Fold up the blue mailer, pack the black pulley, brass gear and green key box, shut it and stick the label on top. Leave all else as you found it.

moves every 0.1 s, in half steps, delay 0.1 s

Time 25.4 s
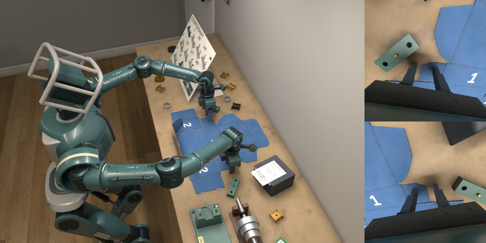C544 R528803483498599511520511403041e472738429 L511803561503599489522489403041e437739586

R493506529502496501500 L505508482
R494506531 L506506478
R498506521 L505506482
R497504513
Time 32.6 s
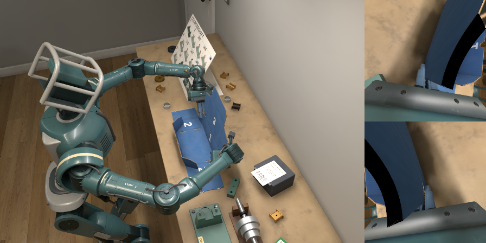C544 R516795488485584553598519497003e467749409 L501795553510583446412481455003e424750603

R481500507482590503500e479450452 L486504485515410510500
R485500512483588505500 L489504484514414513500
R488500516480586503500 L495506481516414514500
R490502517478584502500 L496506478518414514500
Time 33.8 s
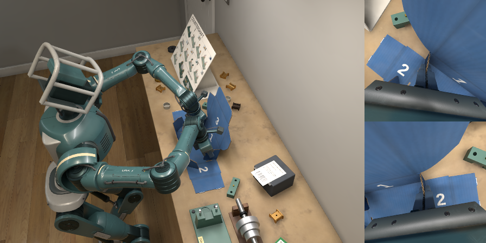C544 R510794494530595507522501403002e469730419 L501793542518592535566515426002e440729577

L498512499501492504500
hold
hold
hold
L490508509488536501540
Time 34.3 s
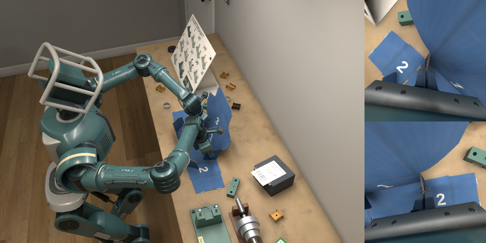C544 R510794494530595507522501402002e469730419 L501793542516592536568516428002e441729575

L483500515477572498540e451496600
R500504500 L477468515474580495540e438488606
R500504500499500498500 L472432505481566491540
R498506501500498492500e498492499 L461432502495540474540
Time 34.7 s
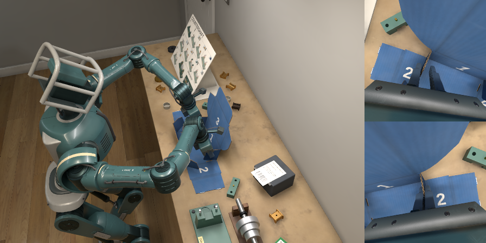C544 R510794493531595507521500402002e469730419 L496787544532594509525501403031e429727595

R496508501500498485500 L454458506505514457540
R494510500499498480500 L451486509511498443534
R494510500499498480500 L453504509514492436500
R494510500497498482500 L461528502516494436500e502518506
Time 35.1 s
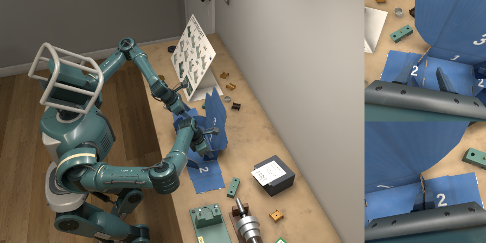C544 R509794493542591509522499402002e468729417 L488782545560579513520500402062e421725603

R494510500497498482500 L472544497514496436500e527538486
R492510500497498480500 L483534492507500457500
R492510500495498481500 L495512495501500481500
R494508500495498489500 L500500500
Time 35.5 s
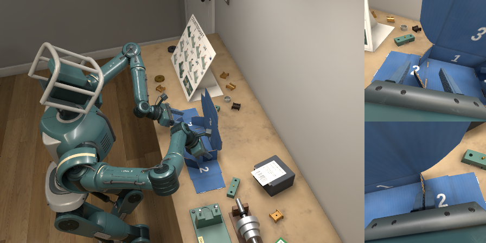C544 R508795493554584510521498402002e468729416 L482788545584551519522500402074e423731603

R498506501495498495500
R500506500
hold
L502500501
L511508503500502500500
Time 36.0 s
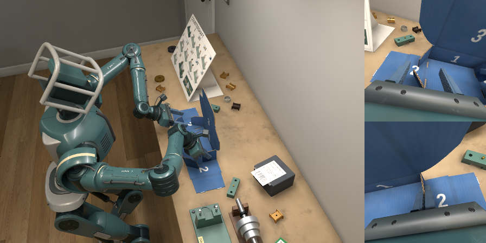C544 R507796493557582511522498402003e468729416 L482788545584550519523500403074e423732603

L523520508
L527524509500502500500
L525522510
L523518508
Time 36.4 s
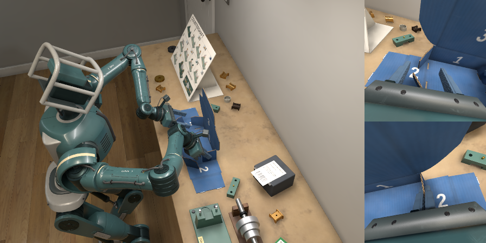C544 R507796493557582511522498402003e468729416 L486791546584550518521500402074e423734603

L520514505
L515508502
hold
hold
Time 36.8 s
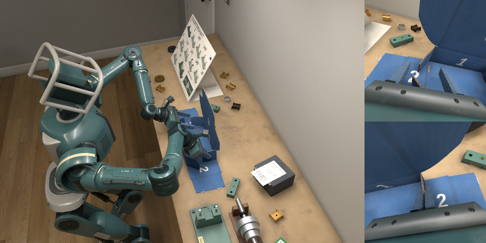C544 R507796493557582511522498402003e468729416 L490794547585550518521500402074e424735603

hold
L501502498500500500460
L502502493500500500460
L504500491500500500460e509494489
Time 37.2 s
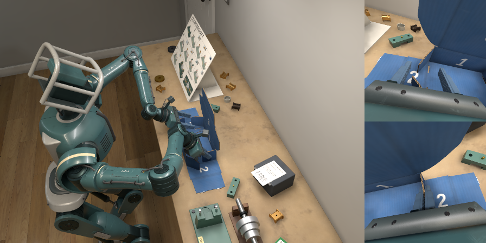C544 R507796493557582511522498402003e468729416 L490794547585550518521500402065e424735603

L504500491500500500460
L502500491500500500460
L500502492500500500460
L500500494500500500466
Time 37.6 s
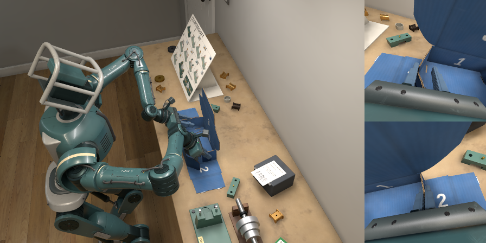C544 R508796493557582511522498402003e468729416 L490794545585550518521500402029e426735601

L500500494
hold
hold
hold
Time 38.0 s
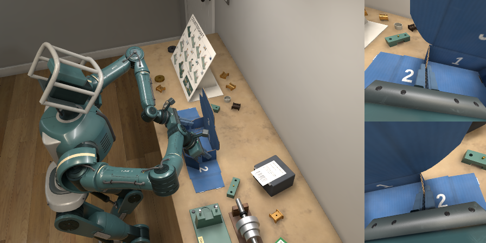C544 R507795494557582511522498402003e468729416 L490794544584550518521500402003e427735600

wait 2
R501506498494500500540
R501506498494500500540
R500504500494500500539
hold
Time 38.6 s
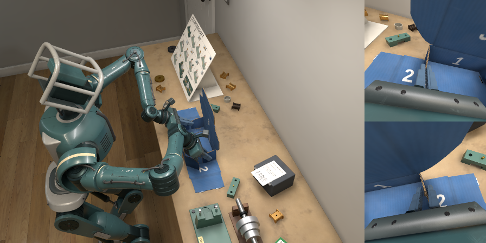C544 R507796493557582510522496403019e468729416 L490794544585550518521500402003e427735600

hold
hold
hold
L500502500
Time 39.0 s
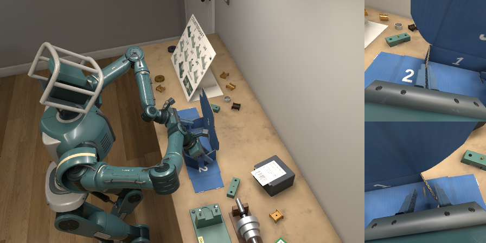C544 R507796493557582508522495403045e469729417 L490794544585550518521500402003e426735600

R496476499
R489436497498498501500
R481420484493480506500
R475440469485452514500
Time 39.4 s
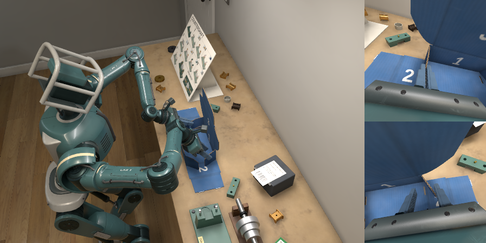C544 R505786492555583510527493404045e466724413 L490794544585550518521500402003e426735600

R473468455479430522500
R474488451474418526500
R479498452471412524500
R486510454473408524500e485510469
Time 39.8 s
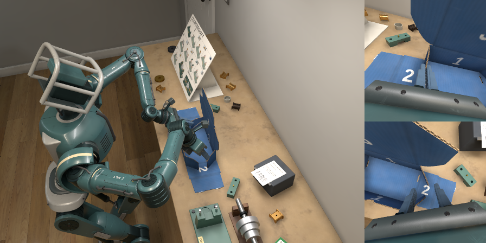C544 R500781482532593519575487436045e460724400 L490794544585550518521500402003e426735600

R495520460475406523500
R507530465475404521500
R510542477478410518500
R508556498485428514500
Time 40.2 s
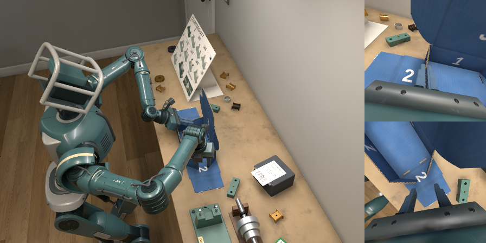C544 R500786475508598516599494491045e461726399 L490794544585550518521500402003e426735600

R500560523494452510500
R493554550502476506500
R488542572511494503500
R485526583524500504500e514520527
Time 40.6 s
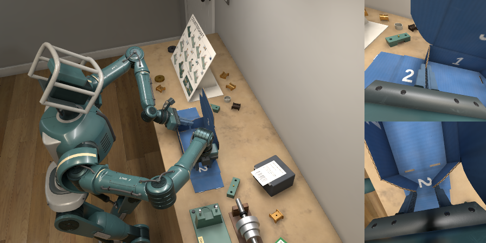C544 R499798484496599516598500521045e467734409 L490794544585550518521500402003e426735600

R482516588530500504500
R483508590530500504500
R486504576524500506500
R491502544
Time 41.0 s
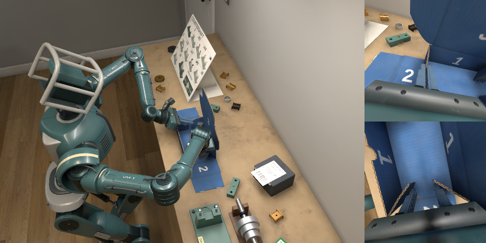C544 R496801500493594533598500521045e469737413 L490794544585550518521500402003e426735600

hold
hold
hold
hold
hold
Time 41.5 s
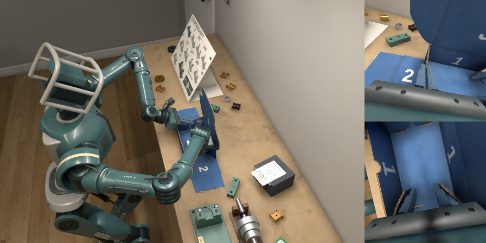C544 R495801503492593536598500521045e469739415 L490794544585550518521500402003e426735600

R501502498
hold
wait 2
R501500504500500500539
R500500506
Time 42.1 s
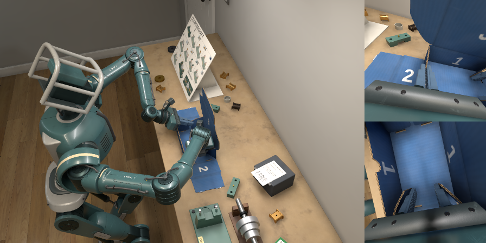C544 R495801503492593536598500521045e469739415 L490794544585550518521500402003e426735600

R500500506
hold
hold
hold
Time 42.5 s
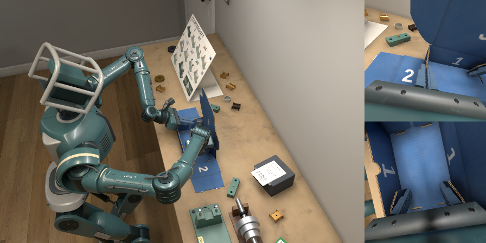C544 R495801504492593536598500521074e470739415 L490794544585550518521500402003e426735600

hold
hold
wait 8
R501488498500500500490
R500474494500500500490
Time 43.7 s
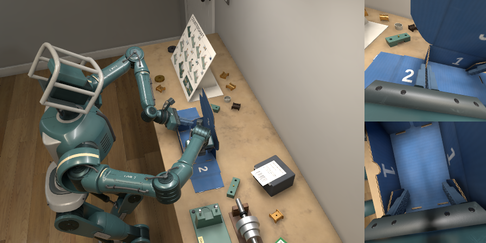C544 R495801504492593536598500521084e470739415 L490794544585550518521500402003e426735600

R501454489500500500490
R504440482498502499460
R508426469495504497460
R510424452493510496460
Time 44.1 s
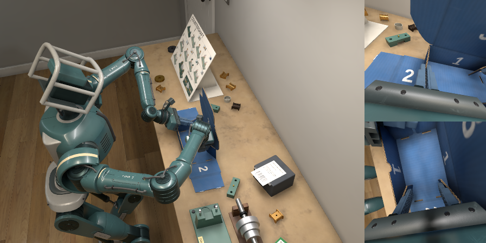C544 R496788500494594535598499519055e468734412 L490794544585550518521500402003e426735600

R516442423491524490460e471460446
R522470399489540484460e459468426
R523488388489552484463e454478423
R523500394489558491500e457488435
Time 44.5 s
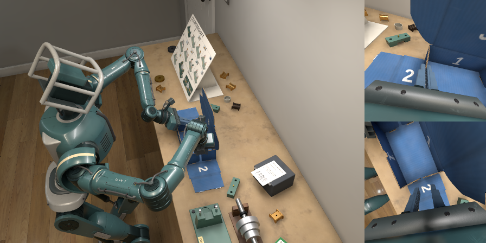C544 R500780483508595529600492498023e463728402 L490794544585550518521500402003e426735600

R520512407491568498500
R518522421495578505500
R514530438499588511500
R513538447502594516500
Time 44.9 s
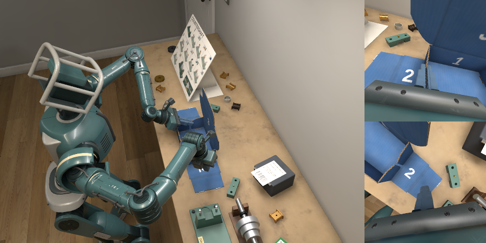C544 R504784463520597515581492442000e455727390 L490794544585550518521500402003e426735600

R512544451505596517500e499506498
R510546454505594517500e499504498
R508546467504572514500
R504552478501548510500
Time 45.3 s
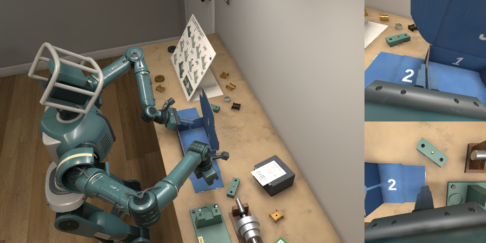C544 R506792454515599507536501407000e455728389 L490794544585550518521500402003e426735600

R501558489499526504500
R499558498
R501538502
hold
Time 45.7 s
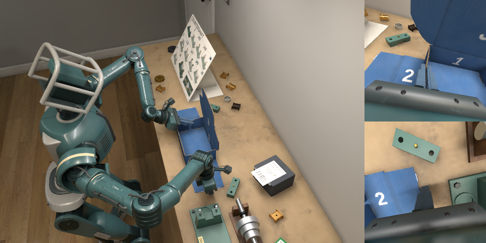C544 R507803452513599504520501402000e456732390 L490794544585550518521500402003e426735600

hold
R496508509
R492508515
R492506517502500501500
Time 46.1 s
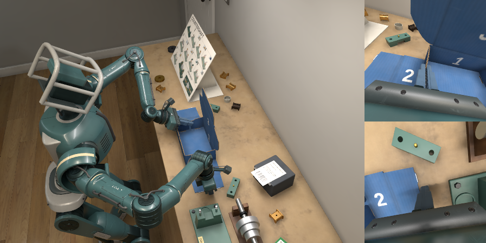C544 R506803453514599503520501402000e457732391 L490794544585550518521500402003e427735600

hold
R496500509
R496492507
R496482509509498502500
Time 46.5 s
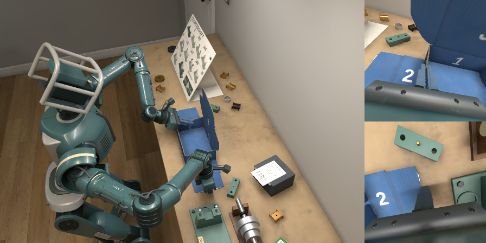C544 R506803454513599504519501402000e457732391 L490794544585550518521500402003e426735600

R498474509517498502500
R497476511533498506500
R497482511548500510500
R496488516561498512500
